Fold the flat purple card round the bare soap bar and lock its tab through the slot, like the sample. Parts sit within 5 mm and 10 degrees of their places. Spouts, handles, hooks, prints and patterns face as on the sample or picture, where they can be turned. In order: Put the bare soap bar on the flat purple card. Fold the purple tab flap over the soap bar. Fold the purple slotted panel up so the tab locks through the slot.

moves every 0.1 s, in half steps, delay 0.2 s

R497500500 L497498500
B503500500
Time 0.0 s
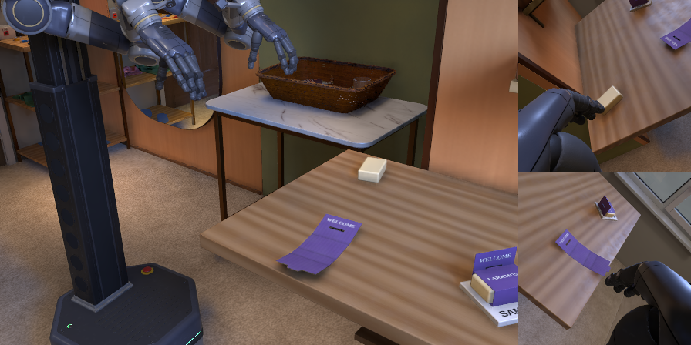C525 R453576530500600500583500444096t515488623i521606624m504606625r487607622l472604602e423567604 L504584601500600500417500556096t515512623i521394624m504394625r487393622l472396602e482574681

B510500500
B519500500
B528500500
B537500500
B544500499
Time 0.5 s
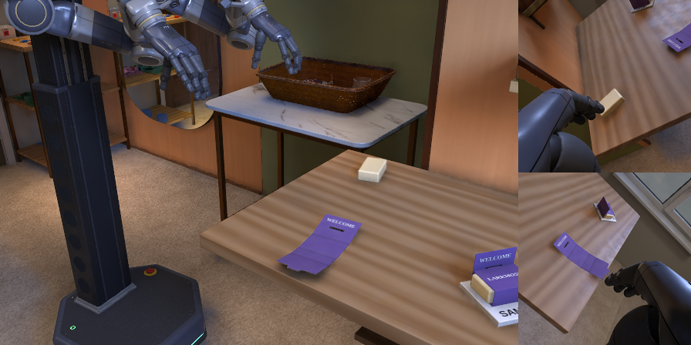C525 R457576527500600500583500444096t515488623i521606624m504606625r487607622l472604602e426567602 L508583598500600500417500556096t515512623i521394624m504394625r487393622l472396602e486574679

B548500499
B551500499
B553500500
B553500500
R496498501 B551500500
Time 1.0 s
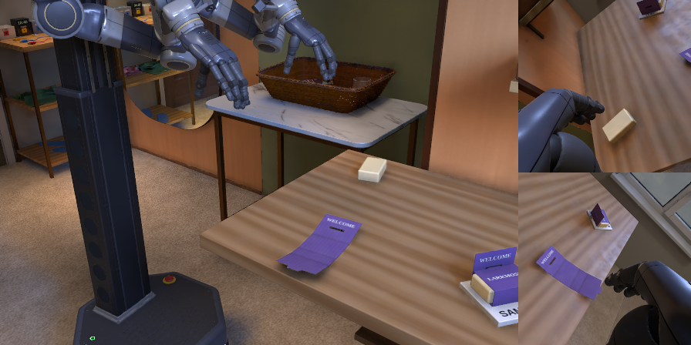C525 R479576512500600500583500444096t515488623i521606624m504606625r487607622l472604602e446567588 L529584583499600500417500556096t515512623i521394624m504394625r487393622l472396602e506574665

B547500499
B541500499
B534500500
B526500500
B517499500
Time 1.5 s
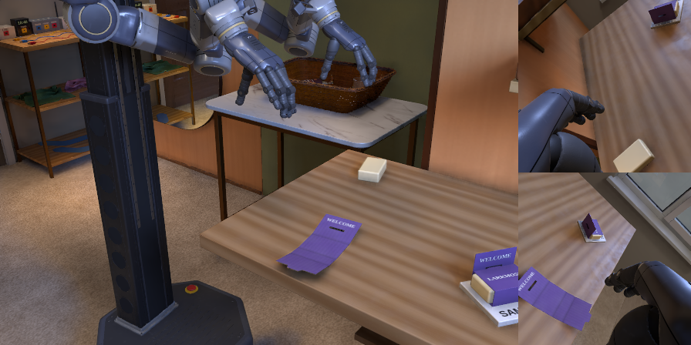C525 R500577497499600500583501444096t515488623i521606624m504606625r487607622l472604602e468567574 L551584568499600500417499556096t515512623i521394624m504394625r487393622l472396602e528574651

B508500500
hold
hold
hold
hold
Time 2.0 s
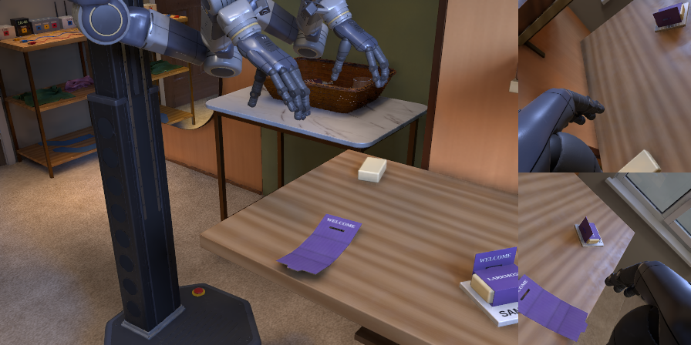C525 R505576494500600500583500444096t515488623i521606624m504606625r487607622l472604602e475567569 L555584565500600500417500556096t515512623i521394624m504394625r487393622l472396602e534574646

hold
hold
hold
hold
R496498501 L496498501
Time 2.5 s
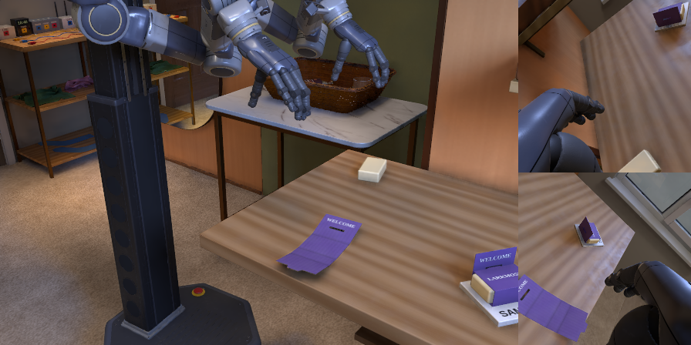C525 R505576494500600500583500444096t515488623i521606624m504606625r487607622l472604602e475567569 L556584565499600500417499556096t515512623i521394624m504394625r487393622l472396602e534574646

Rt511507502i500505498m500502500
Rt543533499i502515493m500510498r500506498l499501499
Rt559563483i504530481m500524494r498514495l496506496
Rt543584463i505528479m500538483r496527485l492513490
Rt498583454i504522480m501533480r496529481l491515487
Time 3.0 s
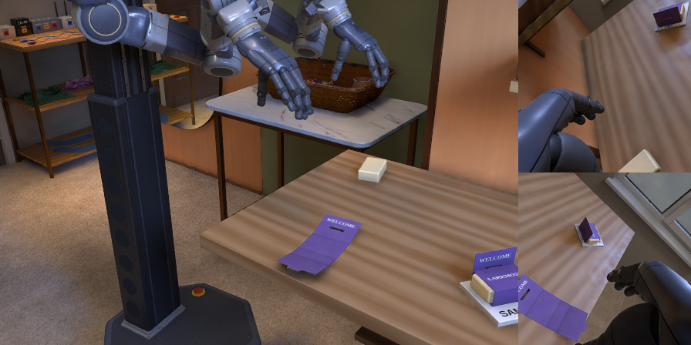C525 R505576494500600500583500444096t533498625i522612622m504610625r487608621l472604602e475567569 L556584565500600500417500556096t515512623i521394624m504394625r487393622l472396602e534574646

Rt482552469i502510489m501515489l493512488
Rt481523486m500508492r499509491
Rt490507497r499504495l497504495
R496502498t494503499l498503496 L497500500t500498501i500502501m500502500r500503500l500502501
R487518492497492500500t496502500l499503496 L502520503502498499500t500496501i500505501m500505500r500505500l500503502
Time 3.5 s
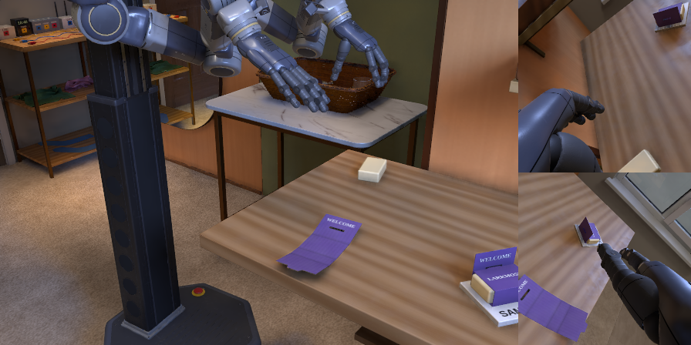C525 R505576494500600500583500444032t560601576i527643597m504652604r483643600l462619591e475567569 L556584565500600500417500556096t515512623i521394624m504394625r487393622l472396602e534574646

R476542480494480499500 L509544506505498497500m500505500r500505500
R468560471493472497500t500501499 L513564508508496494500t500494501i500506500m500505500r500505500
R465566468493468497500 L516574508508496494500i500503500m500501500r500505500l500504502
R466568465493468497500e493538466 L520578511508496494500t500489502i500505501m500502500r500503500e473528517
R467568464490468497500t501500499e492536461 L518578512508496494500t500499500i500501500m500502500l500501500e474522516
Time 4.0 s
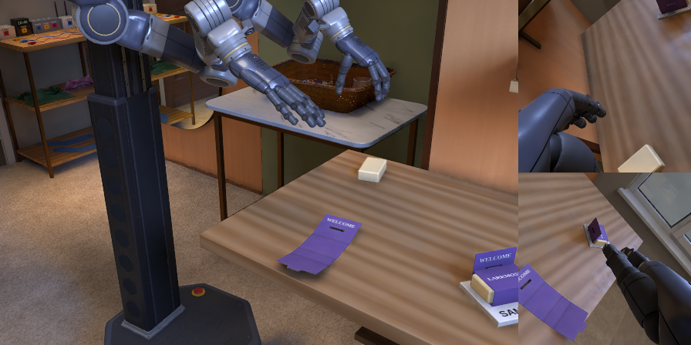C525 R500586490501600496590497458030t556603575i527643597m504654602r482645597l461619590e473573566 L558595567502600504416499554090t515506625i521402625m504400625r488400622l472399604e531579648

R472566464490466497500e488538459 L518578512508494494500t500494501i500504501l500501500e474524511
R473566465492466499500t499500500e488538455 L518578512508494494500t500483501i500510501m500505501e473524504
R475568464493468497500 L517578510510496493500t500501500i500499500m500501500e477522502
R476568463492468496500 L518578512510496493500t500508498i500495499e478520501
R479566463490468497500 L520576511508496494500t500512498e482518498
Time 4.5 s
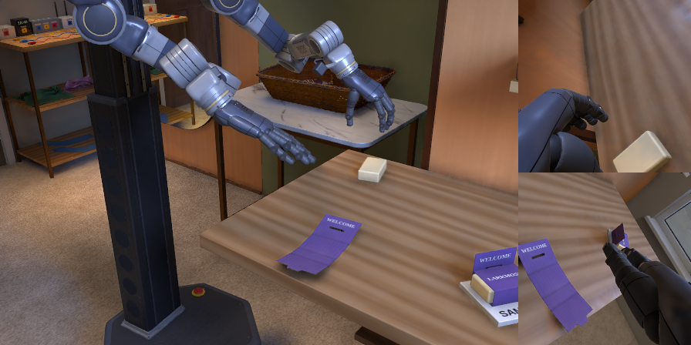C525 R494603481505599490599494485030t556604574i527643597m504654602r482645597l461619590e471583555 L564614570506599511414499551074t515495626i521408627m504403625r488402622l472402605e523586651

R482564464492468499500 L518576512508496494500e482518495
R485554469493472497500 L514566510507496495500e488516494
R490542475493478497500 L510550508505496497500e493510493
R492524486496486498500 L505528504502498496500
R497508495
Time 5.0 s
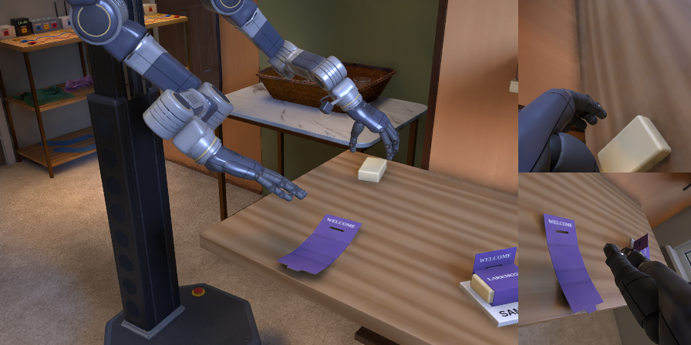C525 R489621470511598485598491517030t555604575i527643597m504654602r482645597l461619590e466592543 L570636573510597520412499547085t515503625i521403626m504403625r488402622l472402605e518591651

hold
hold
Rl499503497
hold
hold
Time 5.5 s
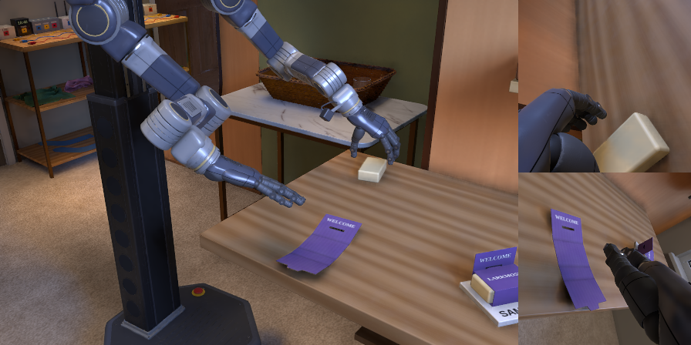C525 R489623469513598484597491521030t555604575i527643597m504654602r482645597l461620589e465593540 L570639574511597521412500547085t515503625i521403626m504403625r488402622l472402605e517592651

R496498501l500502497 L497496500
hold
hold
Rl499503496
Rl499503496
L498504501t500496500i500504500m500505500r500505500l501516504
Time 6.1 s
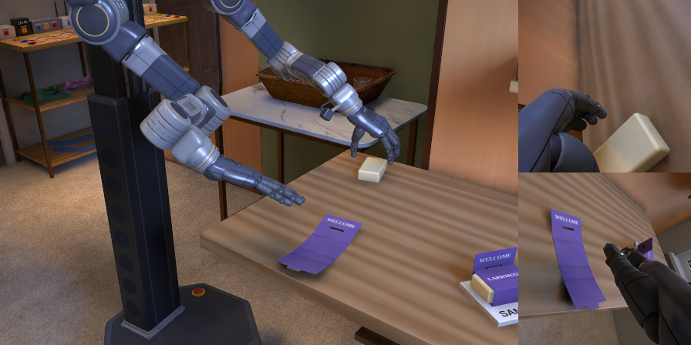C525 R489623469513598484597491521030t555604575i527643597m504654602r482645597l461621587e465593540 L570638573511597521412500547085t515503625i521403626m504403625r488402622l472402605e517592651

Rl500501498 L496520501
Rl499502497 L494534502t500496500i500504500m500505500r500505500
L496536501t500496500i500504500m500505500r500505500l500506500
L496530501t500496500i500504500m500505500r500505500l500505500
L497516500t500496500i500504500m500505500r500505500l500505500
Lt500496500i500504500m500505500r500505500l500505500
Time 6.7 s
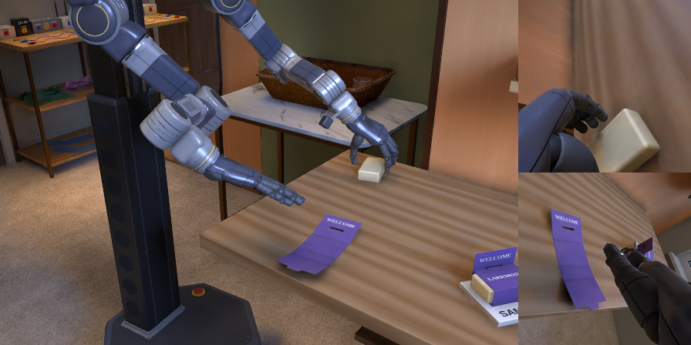C525 R489623469513598484597491521030t555604575i527643597m504654602r482645597l460622587e465593540 L570644574511597521412500547074t515498625i521409626m504409625r488409622l473419609e515594650

Lt500496500i500504500m500505500r500505500l500505500
Lt500496500i500504500m500505500r500505500l500505500
Lt500496500i500504500m500505500r500505500l500505500
Lt500496500i500505500m500505500r500505500l500505500
Lt500496500i500505500m500505500r500505500l500505500
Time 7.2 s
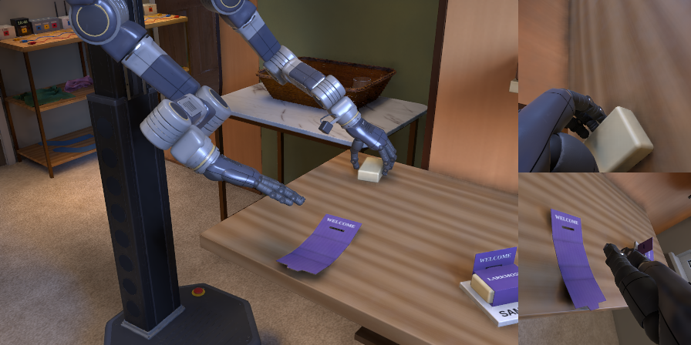C525 R489623469513598484597491521030t555604575i527643597m504654602r482645597l460622587e465593540 L570647573511597521412500547061t515492625i521415626m504417625r488417622l473427609e514594650

Lt499500500i500505500m499500500r500505500l500505500
Lt500497500i500501500m500501500l500495500
Lt500485498i500505499m500504499r500501500l500489500
Lt501473496i500511499m500507499r500502500
Rl500502497 Lt502469494i500514498m500508498r500504499
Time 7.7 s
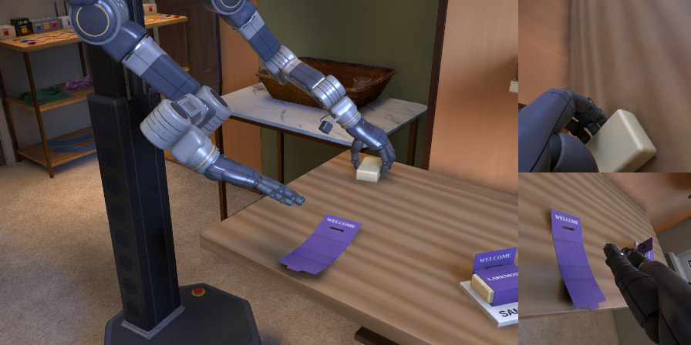C525 R489623469513598484597491521030t555604575i527643597m504654602r482645597l460622587e465593540 L570647573511597521412500547055t515491625i521421626m504421626r488423622l472433609e514594650

R497500500l500501498 L497494500i500515498
R495506496l500502497 L495480496500504500500t501470494i500518497m501511498l500503500
R493510493 L491466487500512500500
R493514493 L484452477500520500500l500502500e527476503
R491516491 L476450463500528500500
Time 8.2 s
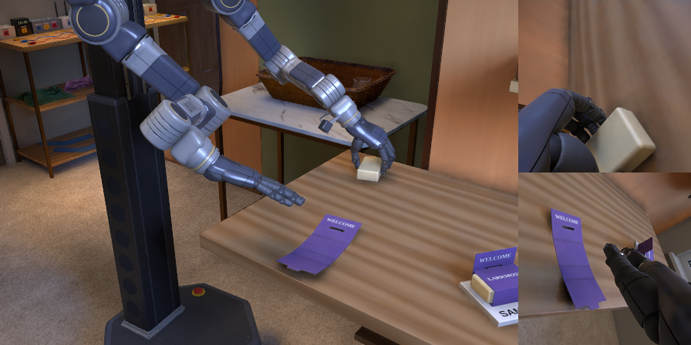C525 R488624469513598484597491521030t555604575i527643597m504654602r482645597l460621587e465593540 L570645573512597521412500548051t517487624i521420626m504421625r487423622l472424609e515594650

R490518490 L469466449500534500500
R492520489 L465486439500536500500
R492520489 L462496436500536500500
R489522488 L462498436500536500500t500469493i499517497e529486472
R488524486 L462498436500538500500e533482470
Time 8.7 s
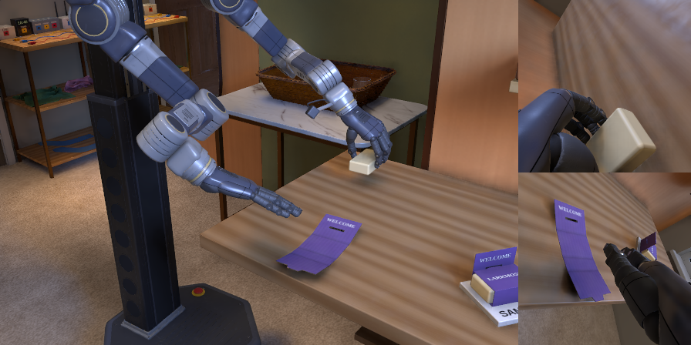C525 R487629466513598484597491521030t555604575i527643597m504654602r482645597l460622587e463595538 L564636562517597517428500569051t516488625i521421625m504422626r487423621l472426609e521589649

R488524486 L462498436500538500500e529484468
R488524486 L464498435500536500500e526484464
R489526488 L464498435499536498500e527482462
R489526488 L462498436497536500500e527480459
R488524486 L464498438500536500500
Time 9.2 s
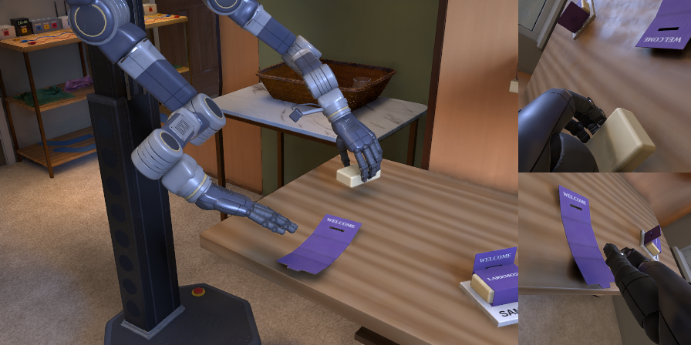C525 R484635463513598484597491521030t555604575i527643597m504654602r482645597l460622587e462596535 L554636544522597511456499590051t516487624i521421625m504422626r487423621l472426609e529585640

R488524486 L464498438500536500500
R490524485 L462498436498536501500t499469493
R491524487 L462498436498536501500
R489524488 L465496436500536500500
R490522490e501498487 L465498436499538498500e516470440
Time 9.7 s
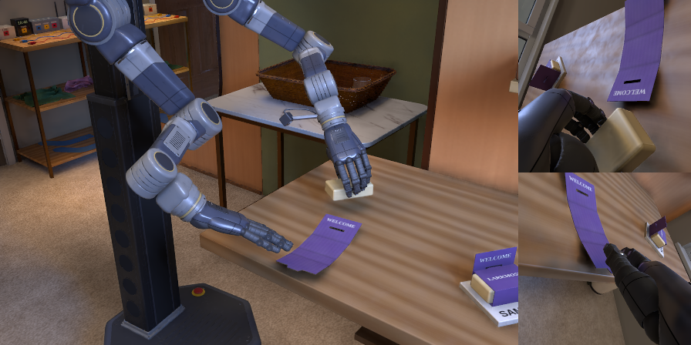C525 R482642459513598484597491521030t555604575i527643597m504654602r482645597l460622587e460598532 L545636526524597503489500599051t516487624i521421625m504422626r487423621l472426609e535580628

R490520490 L464498438497538500500e512470438
R491518491l500502498 L465498439498536501500
R491518491 L465498436500536500500
R493516493 L465500436500536500500
R493514493l499501498 L466504441500536500500
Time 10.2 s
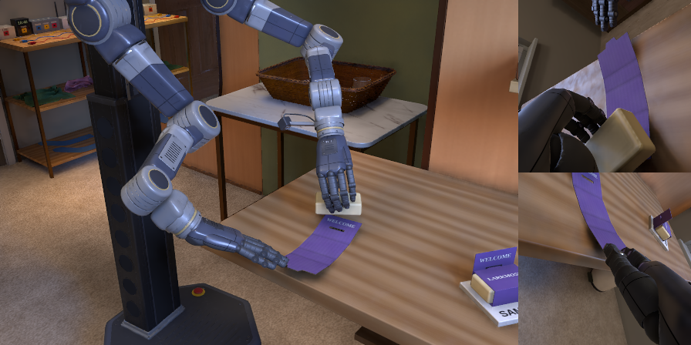C525 R480649455513598484597491521030t555604575i527643597m504654602r482645597l460622586e459598528 L535636508523597494524500597051t516487624i521421625m504422626r487423621l472426609e539572612

R494512495 L469512449497534500500
R495510496498500501500l500499500 L472522456497530500500
R496508498l500499501 L479528466500524500500
R496504498 L486524476500516500500
R497502500 L493512490499508498500
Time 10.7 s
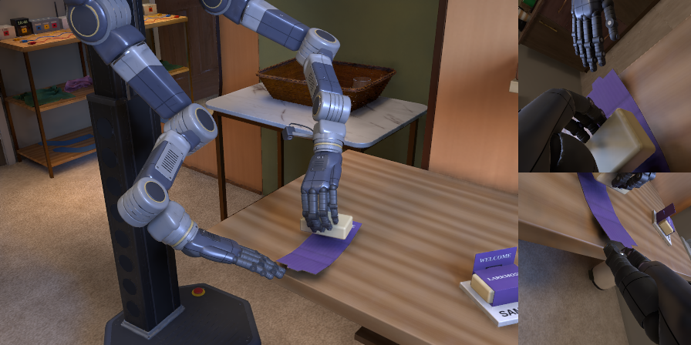C525 R478653453513598484597491521030t555604575i527643597m504654602r482645597l460624584e457599526 L528638493521597488551500586051t516487624i521421625m504422626r487423621l472426609e534573594

hold
hold
hold
hold
hold
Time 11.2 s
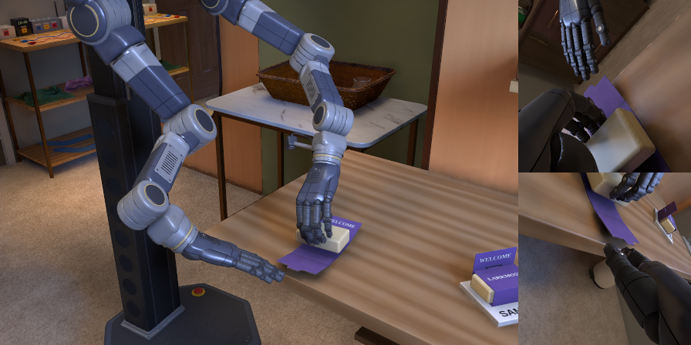C525 R478654453512598484597491521030t555604575i527643597m504654602r482645597l460623585e457599526 L525643488520597486559500581051t516487624i521421625m504422626r487423621l472426609e530574590

R500498503 L498498504
hold
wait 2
R500498503 L502504506
L506510508500502500500
L506512508
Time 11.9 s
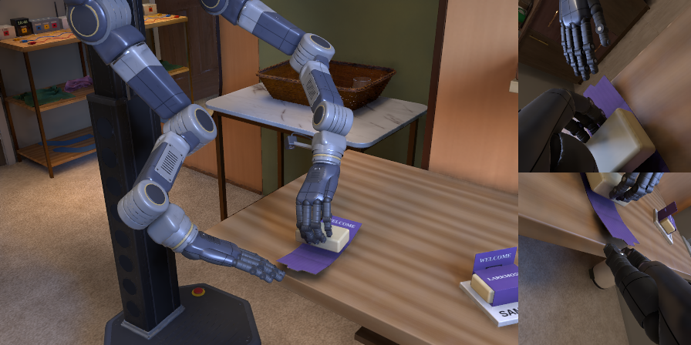C525 R478654453512598484597491521030t555604575i527643597m504654602r482645597l460623585e457599526 L525643488520597486559500581051t516487624i521421625m504422626r487423621l472426609e530574590

L501510504
hold
hold
hold
L500500503t499484498i500508499m500505499r501502500
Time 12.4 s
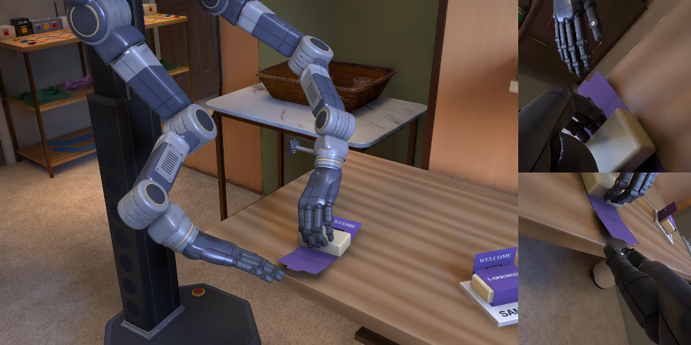C525 R478654453512598484597491521030t555604575i527643597m504654602r482645597l460623585e457599526 L526646489519597486560500580051t516487624i521421625m504422626r487423621l472426609e529576590

Lt499500500i500501500m500501500r500501500
Lt500501500i500498500m500499500r500499500l500498500
L497492502t500502500i500497500m500497500r500497500l500497500
L497472502t500502500i500496500m500496500r500495500l500495500e513482501
L499452506500498500500t500506500i500493500m500492500r500491500l500489500
L500448514498490501500t500511500i500488500m500488500r500487500l500482498
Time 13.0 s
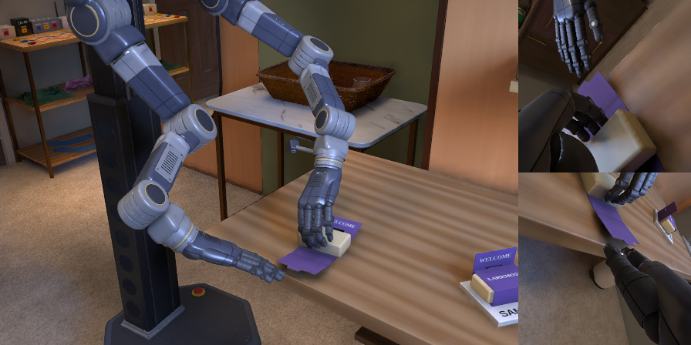C525 R478654453512598484597491521030t555604575i527643597m504654602r482645597l460623585e457599526 L526645489519597486560500580057t515491625i521418625m504419626r488420622l472424609e529576590

L500456524498480501500t500508500i500491500
L498474536497472502500
L497488541498468504500
L497496541498468504500e516496540
L497498541498466504500t500499500e512500541
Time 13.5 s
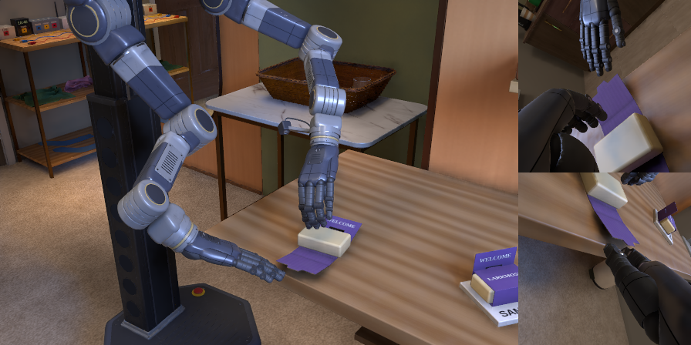C525 R478654453512598484597491521030t555604575i527643597m504654602r482645597l460623585e457599526 L526635495521597487546502589079t515501625i521407626m504407626r488407622l472406607e536571598

L497498544498466504500e504514544
L497500544498466504500e497526544
L497504544498466504500e488536542
L498510543497466502500e479544544
L498518546497466502500e472550544
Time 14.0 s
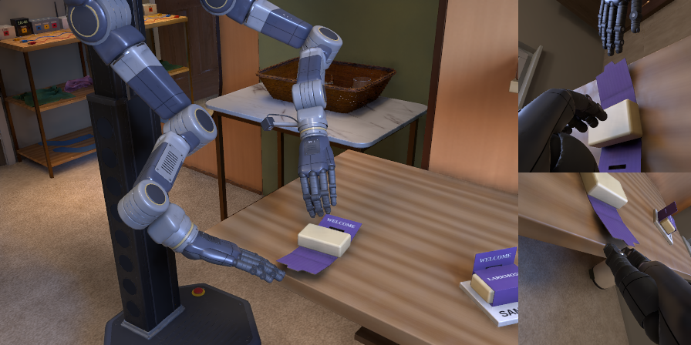C525 R478654453512598484597491521030t555604575i527643597m504654602r482645597l460623585e457599526 L526635506521597491516505599078t515500625i521406626m504407626r488407622l472406607e538573610

L497528548498466504500e465554544
L499530544498468504500e463550541
L499528537497474502500
L497516524498486501500
hold
